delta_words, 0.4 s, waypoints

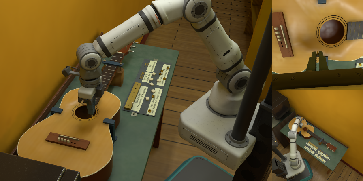R -121 773 881, 0 100 0, 25 -1 97, 6. Base. Camera 940, 3 61 79, 100 -5 0

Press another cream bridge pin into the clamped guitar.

R left 47 near 83 tipaway 0 close 6 B500500500
